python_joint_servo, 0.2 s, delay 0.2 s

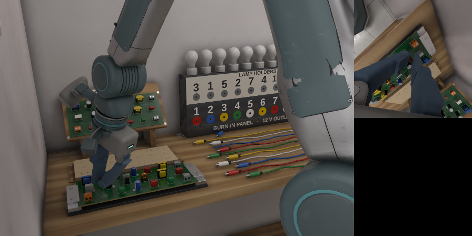R joints -10 15 129 7 16 77, 504 94 58, 34 10 -93, 90 27 36, 10. Torso joints 41. Base. Camera -98 347 398, 75 -58 -32, -62 -78 -3
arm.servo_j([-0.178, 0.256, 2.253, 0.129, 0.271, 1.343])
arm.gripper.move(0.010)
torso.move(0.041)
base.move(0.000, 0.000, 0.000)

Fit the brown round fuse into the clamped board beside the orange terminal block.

arm.servo_j([-0.183, 0.280, 2.282, 0.157, 0.228, 1.321])
arm.gripper.move(0.007)
